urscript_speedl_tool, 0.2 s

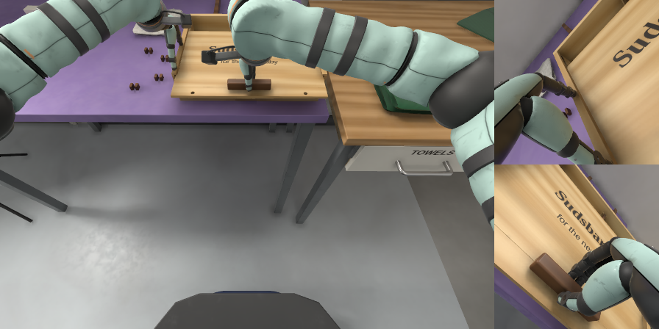R 4 344 430, 1 100 0, 1 0 100, 13, tips 13 25 104, 17 50 105, 4 50 105. L -178 342 535, 0 100 1, 4 0 -100, 81, tips 13 11 102, 18 -89 104, 3 -113 99. Base. Head 0 45. Camera 436, 0 86 52, 100 0 0

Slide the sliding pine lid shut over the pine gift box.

speedl(in_tool([-0.003, 0.026, 0.000, 0.00, 0.00, 0.00]), a=5) # right
rq_move(254) # right
set_thumb([0.000, 0.000, 0.000]) # right
set_index([0.000, 0.000, 0.000]) # right
set_middle([0.000, 0.000, 0.000]) # right
speedl(in_tool([0.000, 0.000, 0.000, 0.00, 0.00, 0.00]), a=5) # left
rq_move(0) # left
set_thumb([0.000, 0.000, 0.000]) # left
set_index([0.000, 0.000, 0.000]) # left
set_middle([0.000, 0.000, 0.000]) # left
set_base([0.000, 0.000, 0.00])
set_head([0.00, 0.00])
